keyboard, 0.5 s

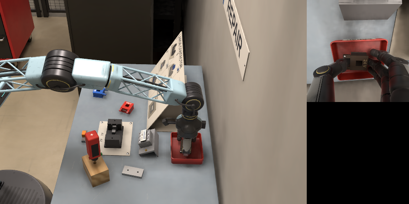R 148 1145 1044, 0 100 6, 11 -6 99, 43, tips 0 -32 176, 30 43 178, 0 34 180, -30 43 178. Base. Camera 1186, 1 66 75, 100 -1 0

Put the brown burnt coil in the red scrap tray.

> f10 x15
